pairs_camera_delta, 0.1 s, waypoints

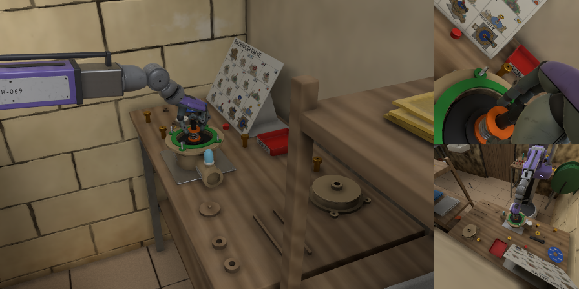R -72 -55 1265, 6 87 49, 88 -27 38, 36, tips 14 18 122, 24 69 123, 6 69 123, -8 28 65, -18 31 56. Base. Camera 694, -4 -87 -49

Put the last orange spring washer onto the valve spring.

position x=+0 y=+0 z=+0 rotation rx=-0.3 ry=-0.6 rz=+0.6 grip=+7 thumb thumb_x=+0 thumb_y=-4 thumb_z=+0 index index_x=+0 index_y=+6 index_z=+0 middle middle_x=+0 middle_y=+6 middle_z=+0 ring ring_x=+0 ring_y=+1 ring_z=+1 little little_x=+1 little_y=+0 little_z=+2 | base forward=+0 left=+0 turn_left=+0.0
